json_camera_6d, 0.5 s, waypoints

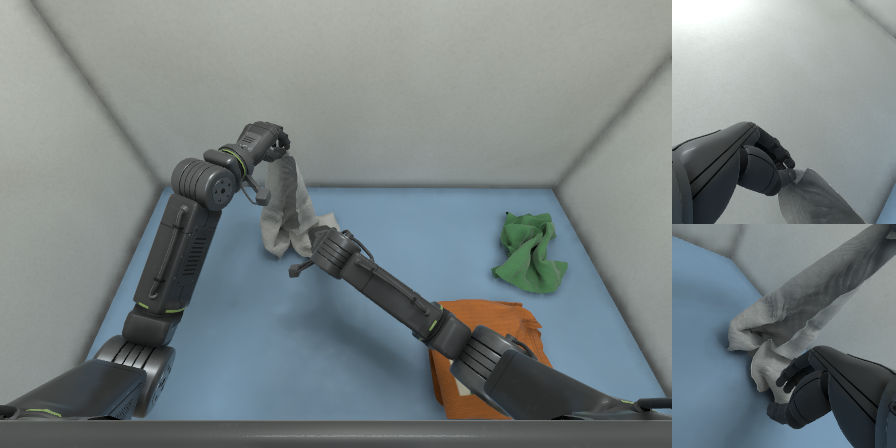R -43 70 718, -3 54 84, -26 -82 51, 21, tips 13 23 105, 18 56 105, 4 56 105, -11 57 102, -23 59 91. L -109 -153 606, 28 -3 96, -32 94 12, 0, tips 13 -35 103, 18 -47 105, 4 -47 104, -11 -42 102, -23 -44 92. Base. Head 0 54. Camera 1498, 0 -58 -82
{"right": {"position": [-0.043, 0.070, 0.718], "rotation": [-0.964, 0.209, -0.164, -0.265, -0.818, 0.511], "gripper": 0.021, "thumb": [0.013, 0.023, 0.105], "index": [0.018, 0.056, 0.105], "middle": [0.004, 0.056, 0.105], "ring": [-0.011, 0.057, 0.102], "little": [-0.023, 0.059, 0.091]}, "left": {"position": [-0.109, -0.153, 0.606], "rotation": [0.905, 0.344, -0.250, -0.323, 0.938, 0.125], "gripper": 0.000, "thumb": [0.013, -0.035, 0.103], "index": [0.018, -0.047, 0.105], "middle": [0.004, -0.047, 0.104], "ring": [-0.011, -0.042, 0.102], "little": [-0.023, -0.044, 0.092]}, "base": [0.000, 0.000, 0.000], "head": [0.000, 0.951]}

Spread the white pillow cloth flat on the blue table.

{"right": {"position": [-0.071, 0.071, 0.751], "rotation": [-0.999, 0.031, -0.024, -0.039, -0.814, 0.580], "gripper": 0.021, "thumb": [0.013, 0.022, 0.105], "index": [0.018, 0.057, 0.105], "middle": [0.003, 0.056, 0.105], "ring": [-0.011, 0.057, 0.102], "little": [-0.023, 0.059, 0.091]}, "left": {"position": [-0.109, -0.153, 0.606], "rotation": [0.905, 0.344, -0.251, -0.322, 0.938, 0.125], "gripper": 0.000, "thumb": [0.014, -0.045, 0.099], "index": [0.017, -0.040, 0.102], "middle": [0.004, -0.044, 0.103], "ring": [-0.011, -0.042, 0.102], "little": [-0.023, -0.044, 0.092]}, "base": [0.000, 0.000, 0.000], "head": [0.000, 0.951]}
